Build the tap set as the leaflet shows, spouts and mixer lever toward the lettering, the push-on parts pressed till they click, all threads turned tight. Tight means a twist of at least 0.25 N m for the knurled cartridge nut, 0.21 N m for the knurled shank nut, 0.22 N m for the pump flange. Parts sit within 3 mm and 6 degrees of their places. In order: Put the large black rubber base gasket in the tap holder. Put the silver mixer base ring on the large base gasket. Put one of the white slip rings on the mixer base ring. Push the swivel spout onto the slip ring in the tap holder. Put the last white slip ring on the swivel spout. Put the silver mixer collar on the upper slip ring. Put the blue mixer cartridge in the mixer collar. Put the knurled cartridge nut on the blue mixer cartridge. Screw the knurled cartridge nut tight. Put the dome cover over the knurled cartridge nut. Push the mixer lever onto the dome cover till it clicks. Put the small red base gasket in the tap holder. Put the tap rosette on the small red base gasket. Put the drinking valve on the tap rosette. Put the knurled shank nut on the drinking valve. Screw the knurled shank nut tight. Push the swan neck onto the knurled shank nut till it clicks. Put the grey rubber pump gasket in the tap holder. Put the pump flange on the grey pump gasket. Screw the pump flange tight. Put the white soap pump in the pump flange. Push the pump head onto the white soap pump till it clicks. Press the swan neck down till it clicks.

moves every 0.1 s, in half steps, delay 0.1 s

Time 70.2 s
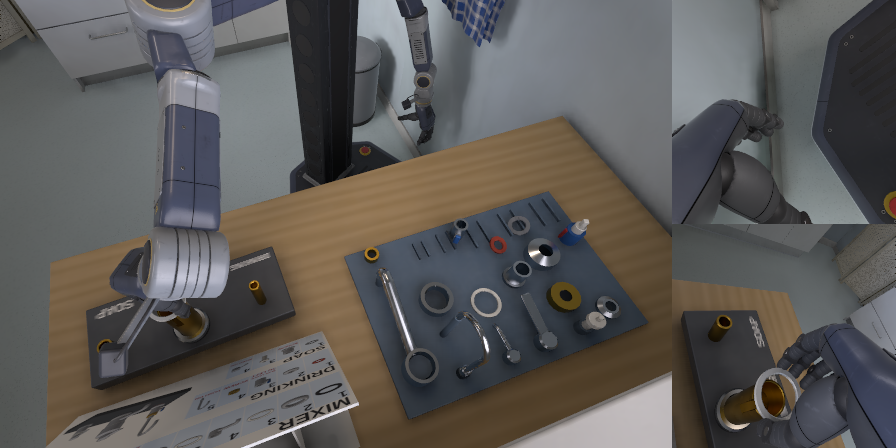C560 R436638293500600500408500540052t516513625i521579626m504580626r488573622l473576609e452571358 L570768503463587532434451557096t515512623i521394624m504394625r487393622l472396602e547641520

R500516502
R500512502
R500508502
R500504502
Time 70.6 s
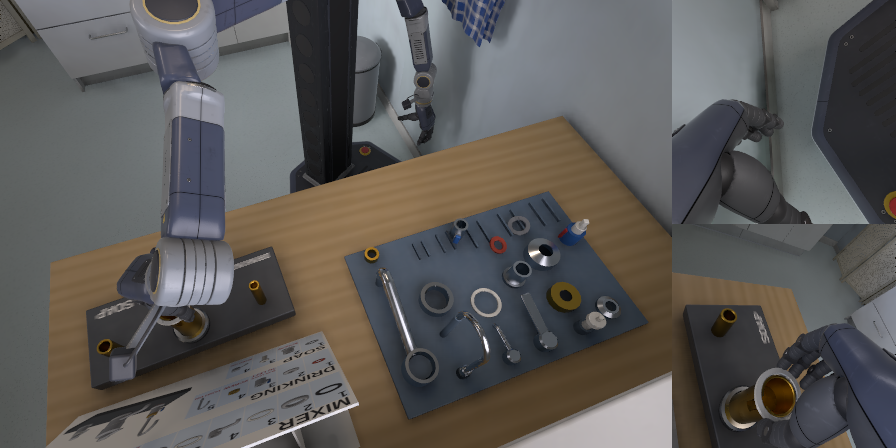C560 R436642293500600500408500540052t516513625i521579626m504580626r488573622l473576609e452573358 L570768503463587532434451557096t515512623i521394624m504394625r487393622l472396602e547641520

hold
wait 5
R500496504
hold
hold
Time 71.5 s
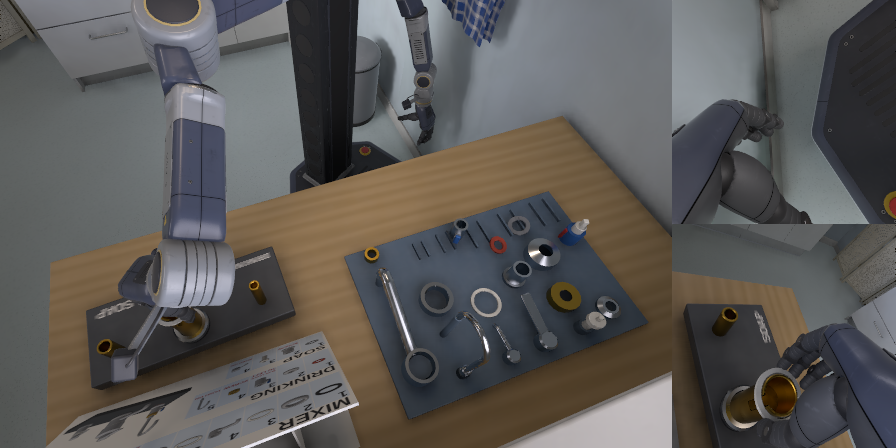C560 R436642293500600500408500540052t516513625i521579626m504580626r488573622l473576609e452573358 L570768503463587532434451557096t515512623i521394624m504394625r487393622l472396602e547641520

hold
R500516502
R500534502
R502542502
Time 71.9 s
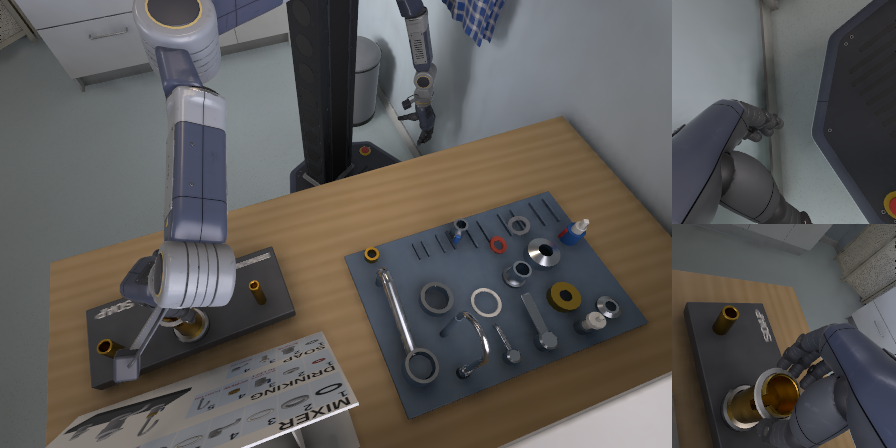C560 R437646293500600500408500540052t516513625i521579626m504580626r488573622l473576609e453576357 L570768503463587532434451558096t515512623i521394624m504394625r487393622l472396602e547641520

R500540502e510520495
R500540504e510514497
R500538502
R500534502
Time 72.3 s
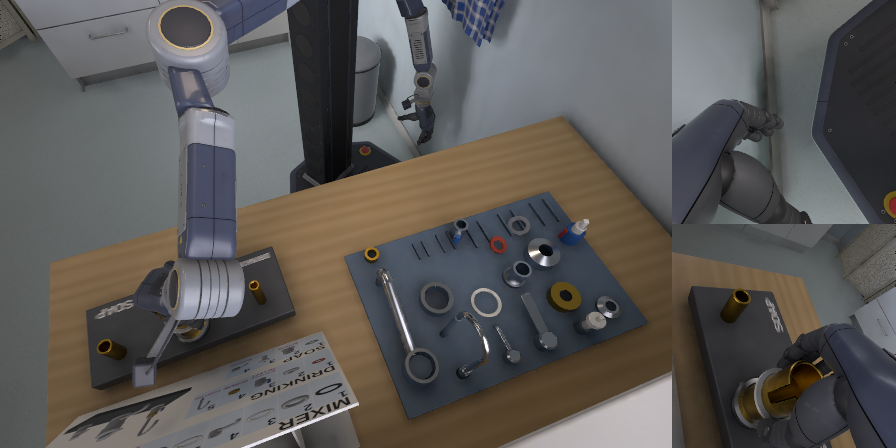C560 R437656293500600500408500540052t516513625i521579626m504580626r488573622l473576609e455580356 L570768503463587532434451558096t515512623i521394624m504394625r487393622l472396602e547640520

R500528502
R500514504
hold
Rt499504499m500498499
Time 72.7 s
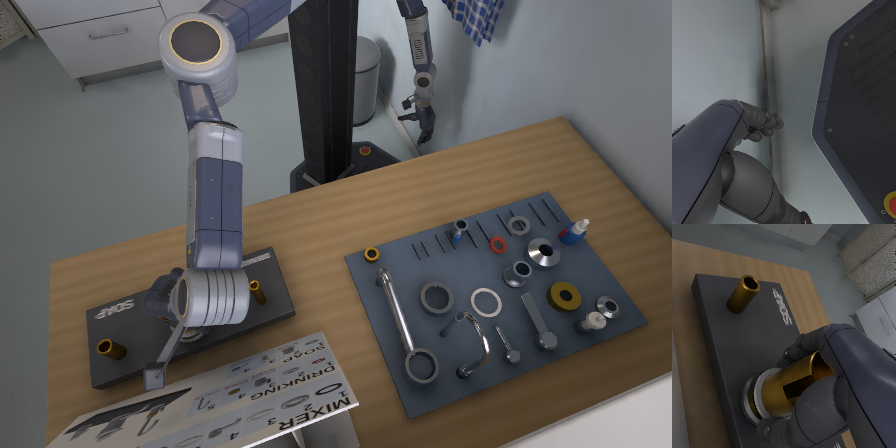C560 R437659293500600500408500540051t516513625i521579626m504580626r488573622l473576609e456583356 L570768503463587532434451558096t515512623i521394624m504394625r487393622l472396602e547640520

hold
R500498502t499503500i500499500
Rt500501500m500499500
R500498502t501499501i500501500m500501501r500501500l500501500
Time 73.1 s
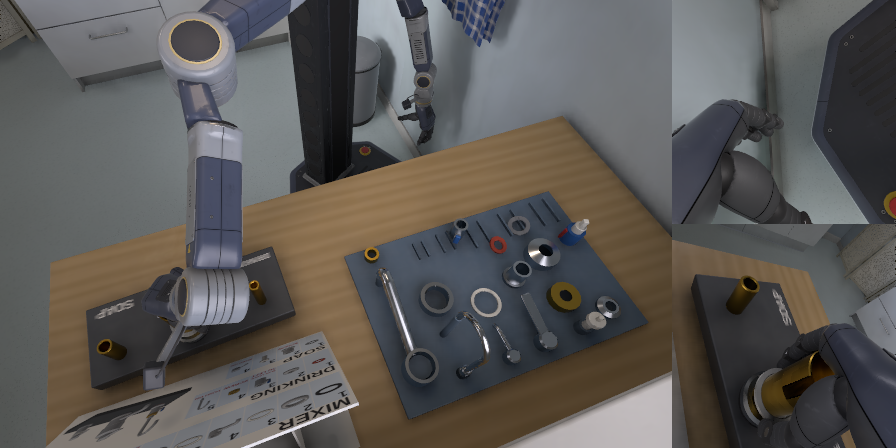C560 R437659293500600500408500540052t515513624i521580626m504580625r488573622l473576609e456583356 L570768503463587532434451558096t515512623i521394624m504394625r487393622l472396602e547640520

Rt501498500i500502500m500503500r500503500l500503500
Rt500497500i500504500m500504500r500504500l500504500
Rt500496500i500505500m500505500r500505500l500505500
Rt500495500i500505500m500505500r500511500l500511500
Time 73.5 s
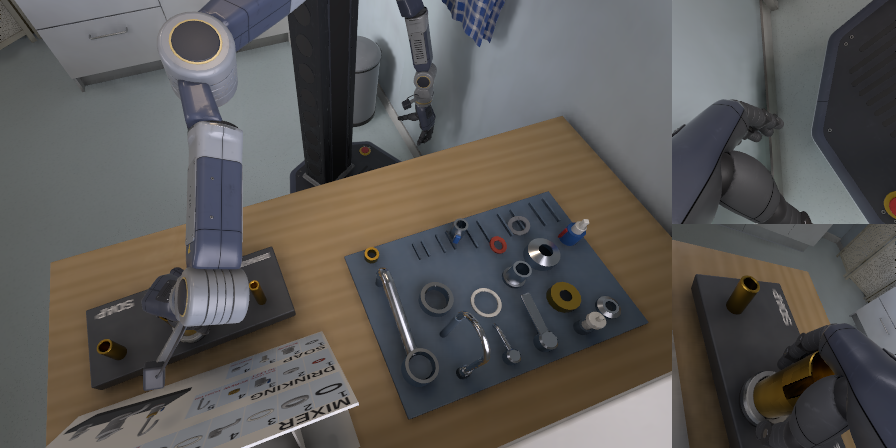C560 R437659293500600500408500540059t516510625i521583626m504584626r488577622l473580609e456583356 L570768503463587532434451557096t515512623i521394624m504394625r487393622l472396602e547640520

Rt500497500
hold
hold
R500494502
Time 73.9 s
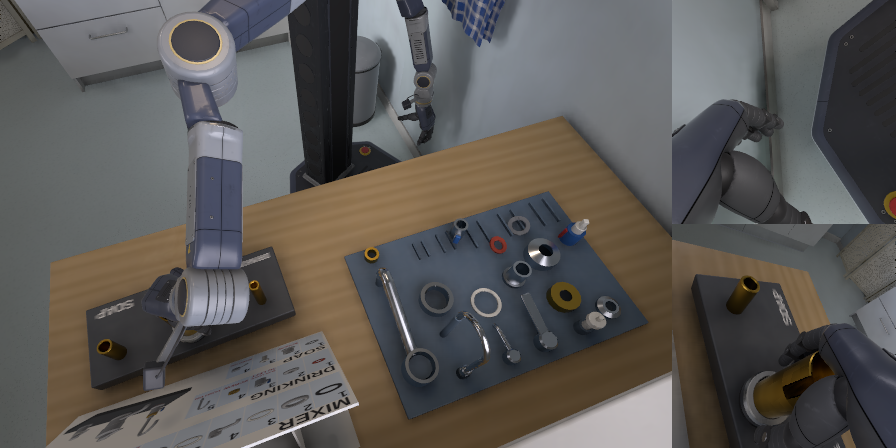C560 R437659293500600500408500540065t516507625i521586626m504587626r488587622l473589609e456583356 L570768503463587532434451557096t515512623i521394624m504394625r487393622l472396602e547640520

R500470502t499500500
R500440502
R498422504
R498414504
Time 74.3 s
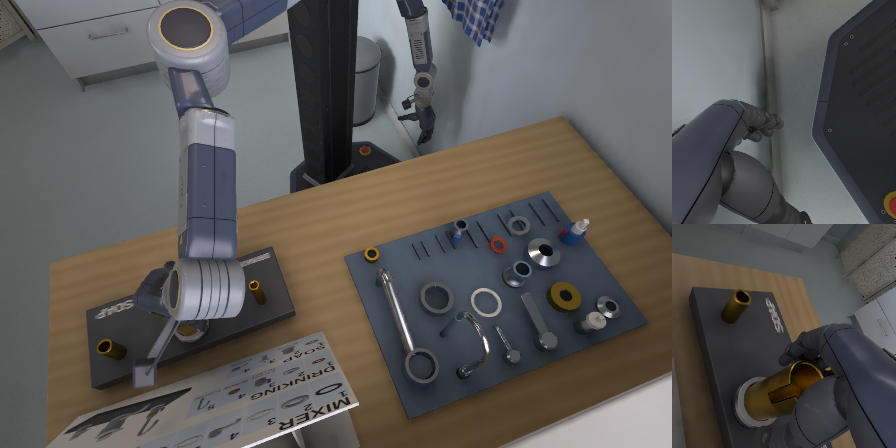C560 R437648293500600500408500540065t515507625i521586626m504587626r488587622l473589609e453577357 L570768503463587532434451557096t515512623i521394624m504394625r487393622l472396602e547640520

R500410504e490448505
R504410502500498500500e493446507
R522414498500488500500e495452507
R544422496500476500500e497454506
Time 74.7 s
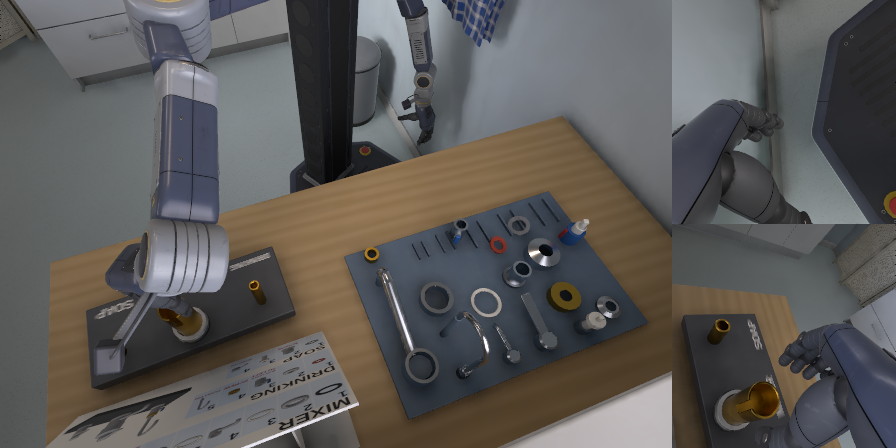C560 R439629292500600500407500537065t515507625i521586626m504587626r488587622l473589609e451565359 L570768503463587532434451558096t515512623i521394624m504394625r487393622l472396602e547640520

R577448489500458500500e502460504
R607478484500442500500
R623496480500436500500
R625502478500434500500
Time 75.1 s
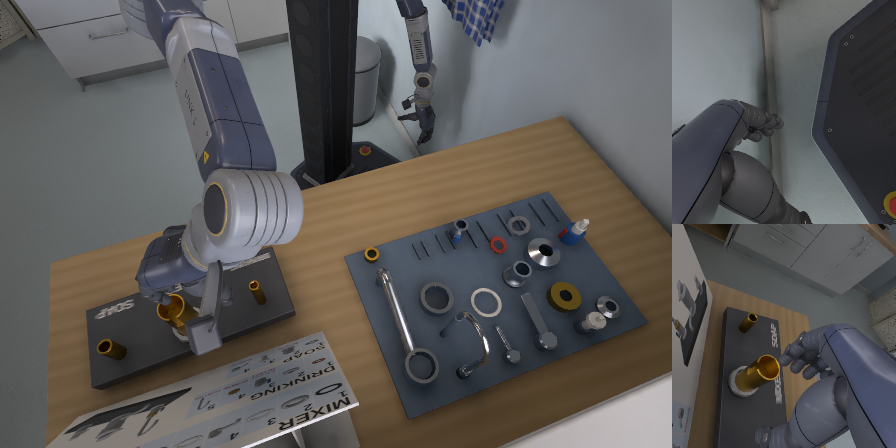C560 R460622289499600500400499497065t515507625i521586626m504587626r488587622l473589609e452560359 L570768503463587532434451557096t515512623i521394624m504394625r487393622l472396602e547641520

R625502480500432498500e525492484
R623502482500434498500e525492486
R623500482500434500500e529498483
R623500480500432500500e532500481
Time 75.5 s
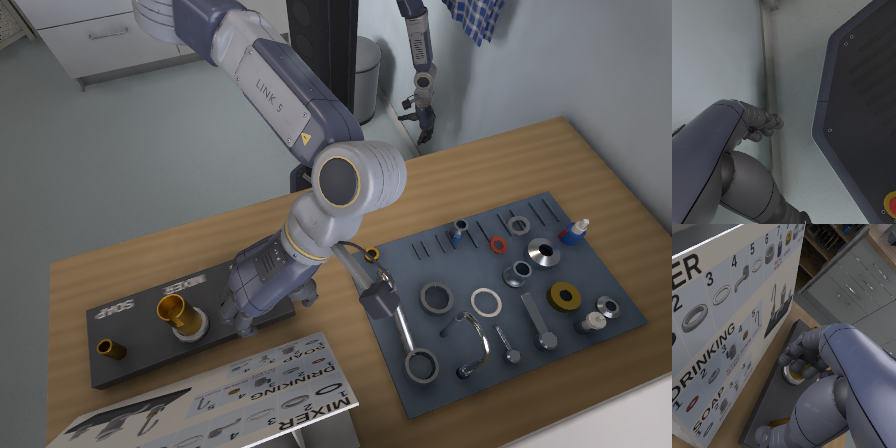C560 R488623283500600500415500448065t515507625i521586626m504587626r488587622l473589609e458558355 L570768503463587532434451558096t515512623i521394624m504394625r487393622l472396602e547640520

R623502480500432498500e534502481
R621502481500434498500e536506481
R623502482498434498500e538510480
R621504483498434498500e540516480
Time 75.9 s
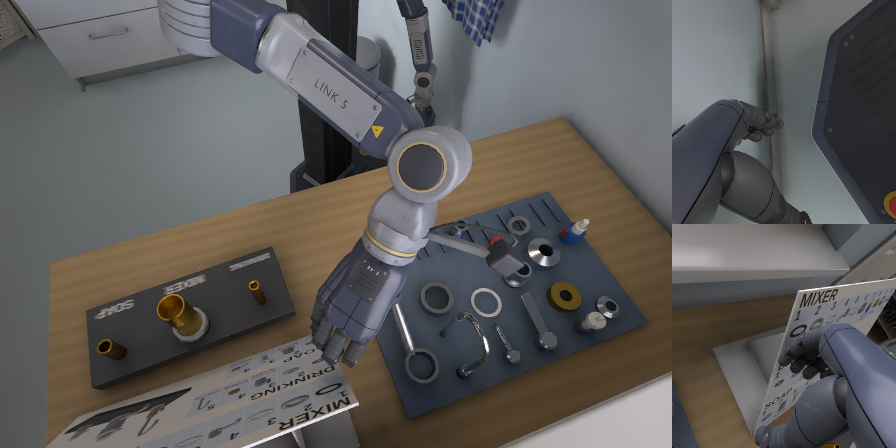C560 R515624278500600500452500412065t515507625i521586626m504587626r488587622l473589609e467559350 L570768503463587532434451557096t515512623i521394624m504394625r487393622l472396602e547640520

R607518484500442500500e540524482
R589540486500452500500e540536482
R551564491498470498500e525542488
R516580497e513544493
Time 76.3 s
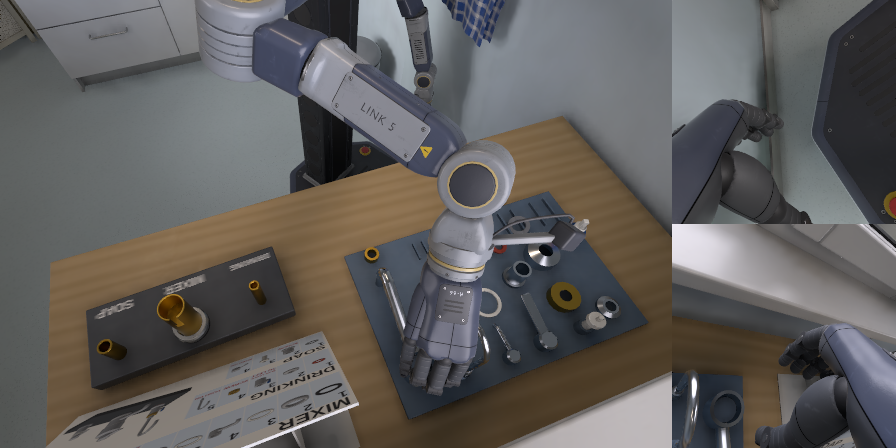C560 R535633275499600500487500401065t515507625i521586626m504587626r488587622l473589609e475566347 L570768503463587532434451557096t515512623i521394624m504394625r487393622l472396602e547640520

R500588502e510548497
R498586502e508548499
R498572502e512538499
R498556502500500500500
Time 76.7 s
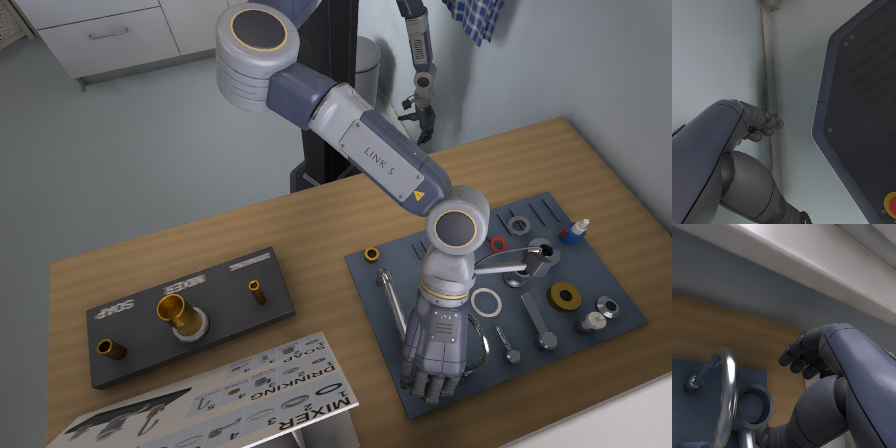C560 R535651274500600500487500401065t515507625i521586626m504587626r488587622l473589609e477576346 L570768503463587532434451557096t515512623i521394624m504394625r487393622l472396602e547640520

R498530502
hold
hold
hold
hold
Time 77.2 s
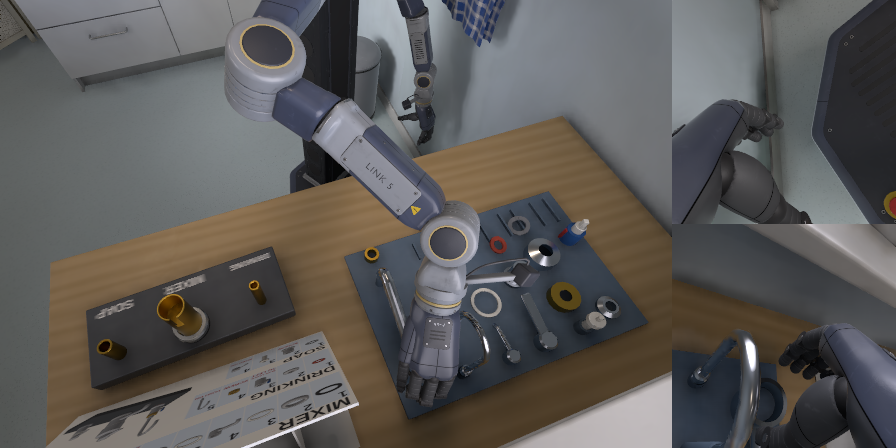C560 R535655274500600500487500401065t515507625i521586626m504587626r488587622l473589609e478578346 L570768503463587532434451558096t515512623i521394624m504394625r487393622l472396602e548640520

R498518504t500499500
R496538504t500503500i500498500m500499500
R498542504t500501500i500500499
R498532502t500504500i500498500m500498500
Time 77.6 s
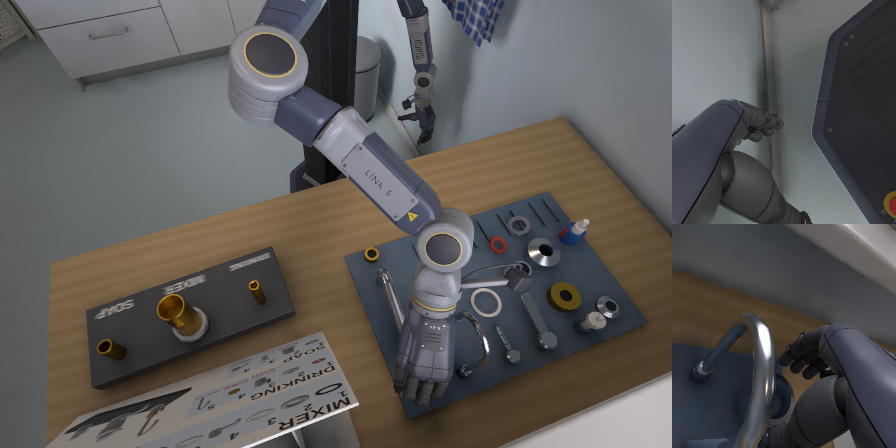C560 R534663275500600500487500401063t515508625i521585625m504587626r488587622l473589609e479583346 L570768503463587532434451557096t515512623i521394624m504394625r487393622l472396602e548640520

R498516502t500499500i500501500m500499500
R500504504
Rm500501500
hold
Rt500503500i500496500m500496500r500496500l500495500
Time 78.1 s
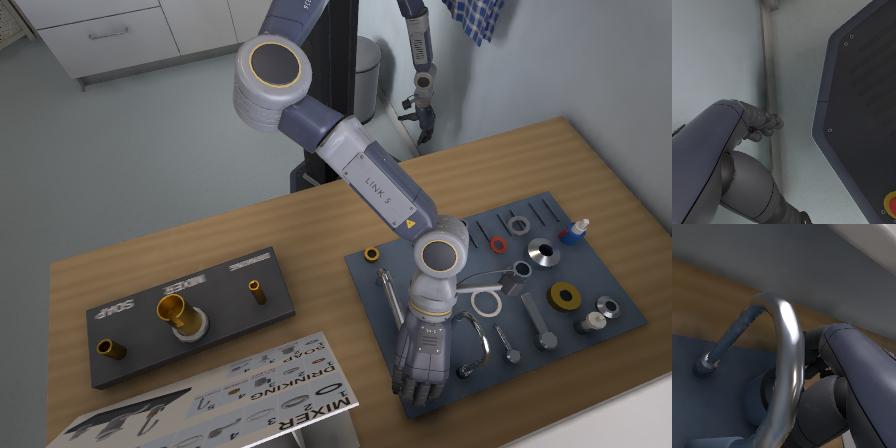C560 R534665275500600500487500401064t515507625i521586625m504586626r488587622l473589609e479584347 L570768503463587532434451558096t515512623i521394624m504394625r487393622l472396602e548640520

Ri500495500m500495500r500495500l500494500
Rt500503500i500495500m500495500r500495500l500495500
Rt500503500i500495500m500495500r500495500l500495500
Rt500503500i500495500m500495500r500495500l500495500
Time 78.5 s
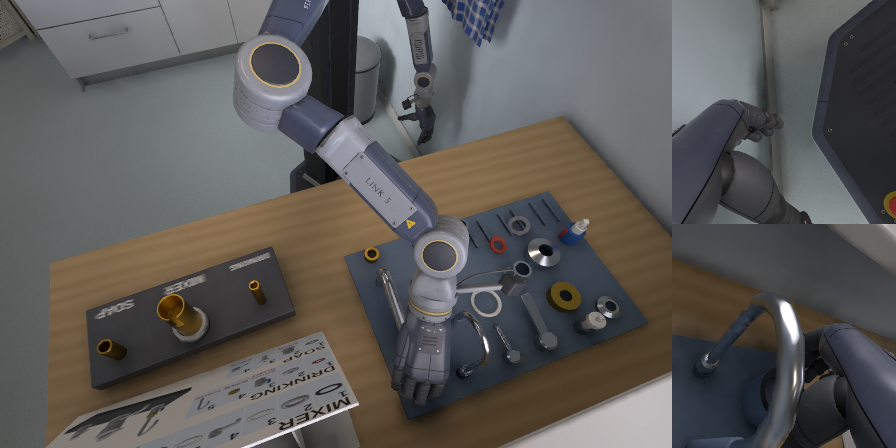C560 R534665275500600500487500401055t515511625i521580625m504580626r488581622l473582609e479584347 L570768503463587532434451557096t515512623i521394624m504394625r487393622l472396602e548640520

Rt500503500i500495500m500494500r500495500l500495500
Rt500504500i499500500m500494500r500495500l500495500
Rt500501500i500499500m500499500r500494500l500495500
Rt501514498i500493499m500497499
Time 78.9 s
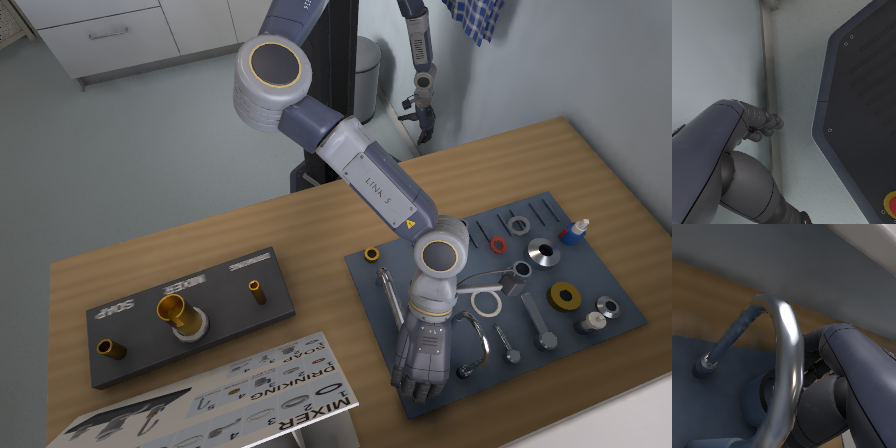C560 R534665275500600500487500401050t515512625i521578625m504576626r488574622l473575609e479584347 L570768503463587532434451557096t515512623i521394624m504394625r487393622l472396602e548640520

Rt502528494i500485497m500493497
Rt503536490i499481496m500490497
Rt503534491m500489497
Rt503535490i499478495m501486496r500497500l500497500
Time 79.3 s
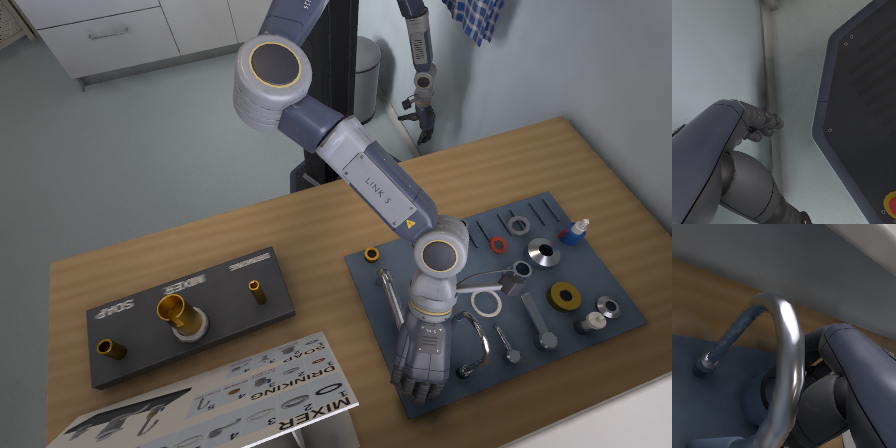C560 R534665275500600500487500401046t515516624i521578625m503577625r488572622l473574609e479584347 L570768503463587532434451557096t515512623i521394624m504394625r487393622l472396602e548640520

Ri500477495
hold
hold
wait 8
R500466502e496476496
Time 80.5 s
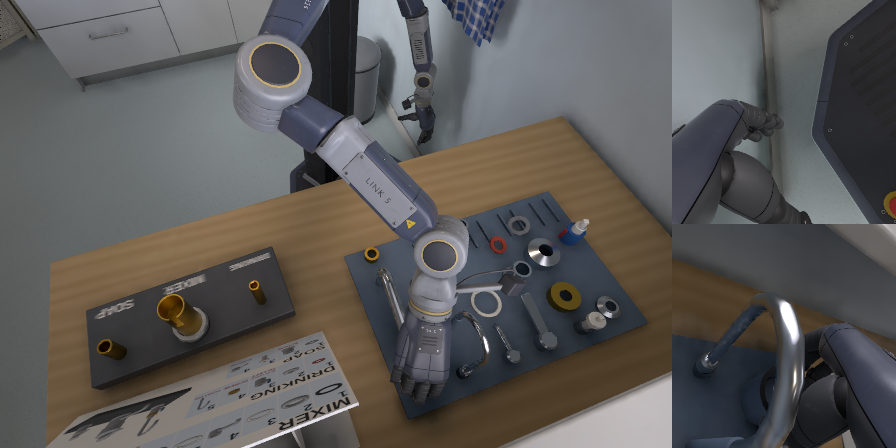C560 R534665275500600500487500401046t515516624i522577625m504577625r488569622l473571609e479584347 L570768503463587532434451557096t515512623i521394624m504394625r487393622l472396602e548640520

R500434502
R500410502
R500398504e484448500
R500396504e488444501
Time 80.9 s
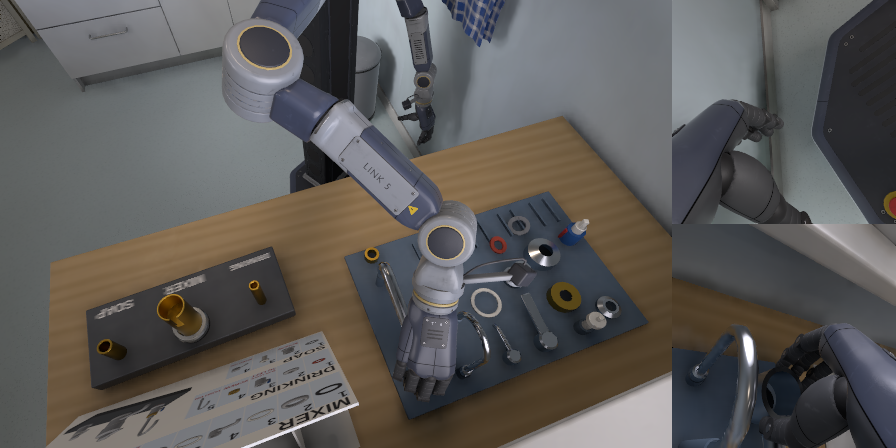C560 R534650275500600500487500401046t515516624i522577625m504577625r488569622l473571609e476574346 L570768503463587532434451557096t515512623i521394624m504394625r487393622l472396602e547641520

R500400502e492446503
R500414502
R500434504
R500464504
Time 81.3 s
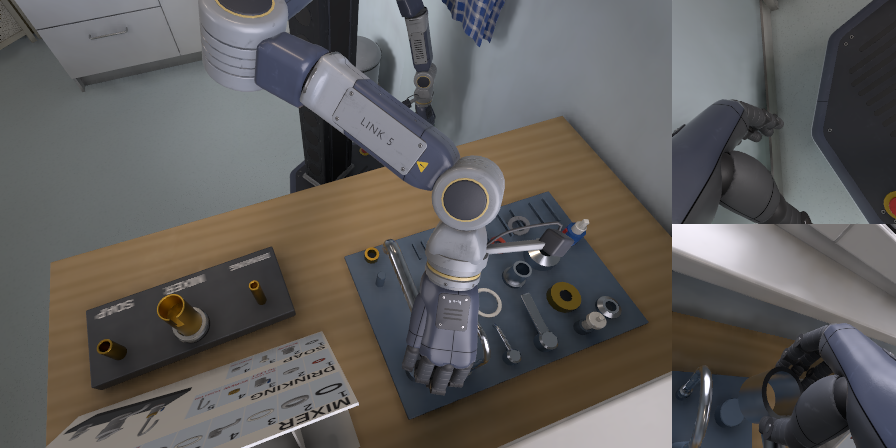C560 R535631275500600499487499401046t515516624i522577625m504577625r488569622l473571609e474565347 L570768503463587532434451558096t515512623i521394624m504394625r487393622l472396602e547640520

hold
R498496502
hold
B501501499
